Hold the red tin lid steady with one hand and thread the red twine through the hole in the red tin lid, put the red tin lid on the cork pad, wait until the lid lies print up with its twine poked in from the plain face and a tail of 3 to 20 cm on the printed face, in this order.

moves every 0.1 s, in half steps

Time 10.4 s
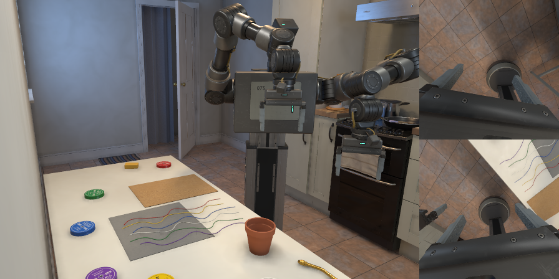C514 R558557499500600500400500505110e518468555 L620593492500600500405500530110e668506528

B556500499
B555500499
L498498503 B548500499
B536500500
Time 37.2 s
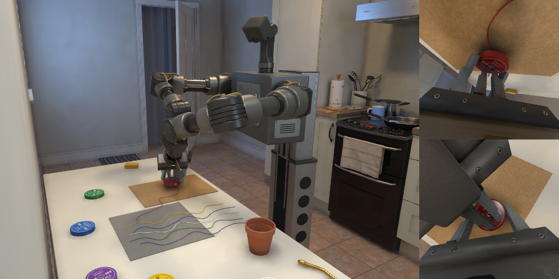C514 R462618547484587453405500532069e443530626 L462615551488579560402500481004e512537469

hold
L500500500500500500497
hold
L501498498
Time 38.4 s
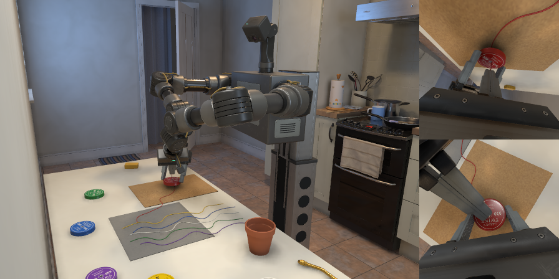C514 R463618547484587453405500532069e443530626 L463609547488579560402500481000e516532466

L501498498
hold
hold
R500504500 L500502500
R502508501 L500506500
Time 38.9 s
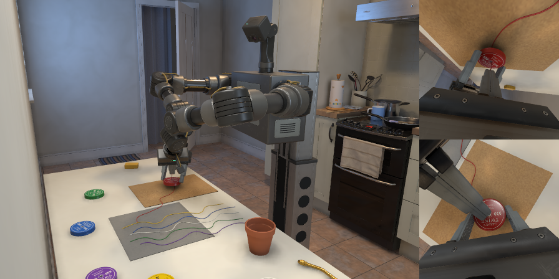C514 R462619547484587453405500532069e443530626 L463609547488579560402500481000e516532466

R502512501 L500512500
R500512500 L500512500
R500510500 L500510500
R500506500 L500506500
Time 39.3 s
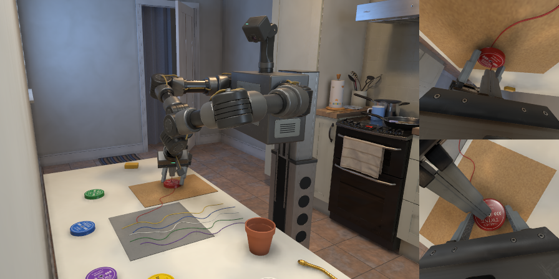C514 R463621547484587453405500532069e443532626 L463611546488579560402500481000e516533466

L502504501
hold
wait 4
R500500500500500500531 L500498500500500500530
hold
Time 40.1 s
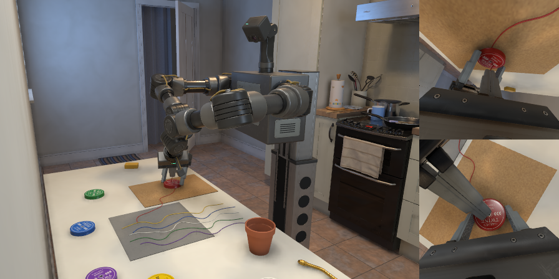C514 R463621547484586452405500532069e443533626 L463611547488579560402500481000e516534466

L500500500
hold
hold
hold
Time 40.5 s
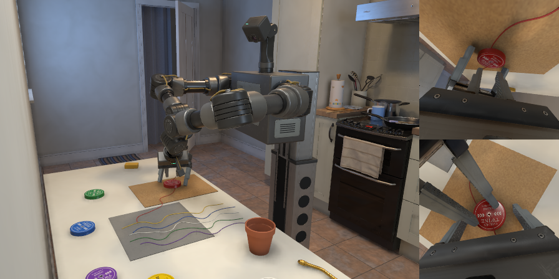C514 R463621547484586452405500532100e443533626 L463611547488579560402500481030e516534466

R500496500 L501496498
R500488500 L500488493
R500474500 L502476482
R501456503 L506464470
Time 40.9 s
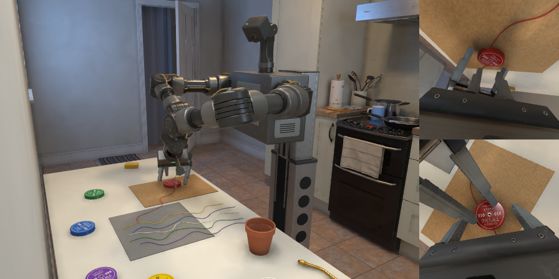C514 R462619547484586452405500532100e443531626 L463609545488579560402500481030e517532465

R503440509 L509454455
R510432521 L512450440
R515426535e504432522 L514450427
R518426544e506426531 L514452420
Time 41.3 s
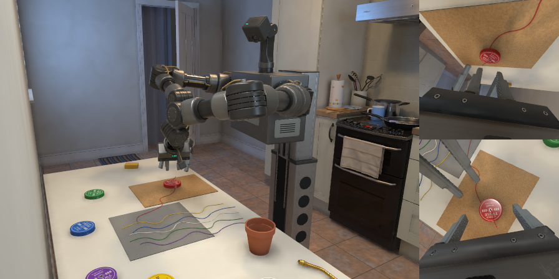C514 R464606551484586452405500532100e443520630 L466599533488579560402500481030e526526459

R515432545 L512456426
R512448535 L511466442
R507466522 L506480463
R502486511 L502492482
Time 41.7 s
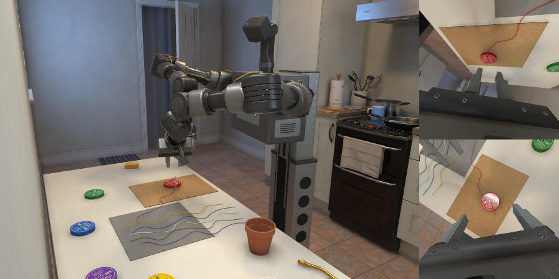C514 R467594558484586452405500532100e444509636 L468592521488579560402500481030e534522455

hold
hold
hold
hold
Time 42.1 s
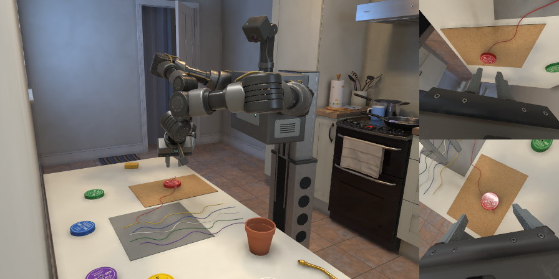C514 R467594559484586452405500532100e444509636 L468592520488579560402500481030e534521454

hold
hold
hold
hold
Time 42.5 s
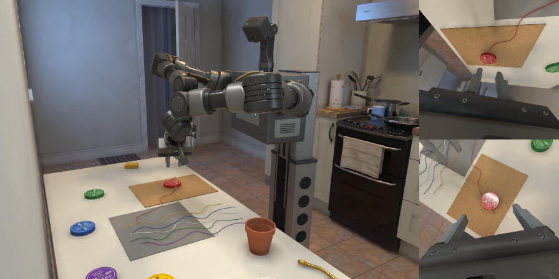C514 R467594559484586452405500532100e444509636 L468592520488579560402500481030e534521455

hold
hold
hold
hold
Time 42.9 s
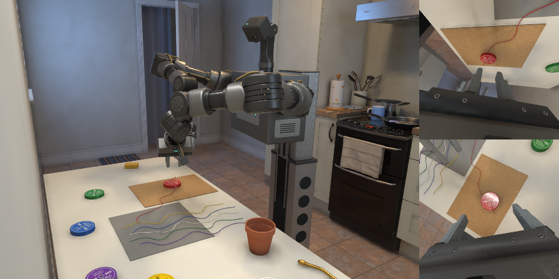C514 R467594559484586452405500532100e444509636 L468592520488579560402500481030e534521455

hold
hold
hold
hold
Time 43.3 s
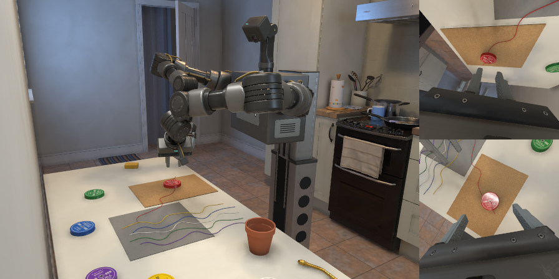C514 R467594559484586452405500532100e444509636 L468592520488579560402500481030e534521455

done
